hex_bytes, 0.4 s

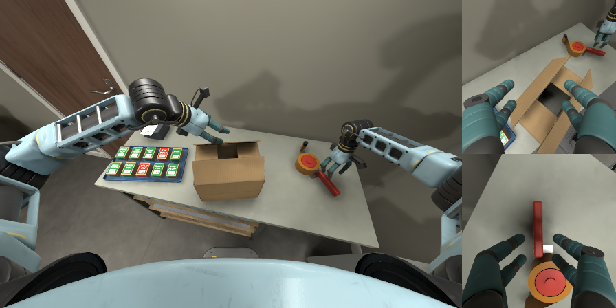R 452 609 333, 7 98 -20, -94 0 -35, 42, tips 19 -29 131, 19 29 132, -19 29 131, -19 -29 131. L -57 363 355, 47 77 44, 69 0 -73, 75, tips 19 46 131, 19 -45 131, -19 -45 132, -19 46 131. Base. Head 0 55. Camera 716, 0 82 57, 100 0 0

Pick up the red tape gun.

7697F1AA7800800800A048008008008008008008008008008008008008007FC802800800800537800800800800800800800800800800800800800800800800800
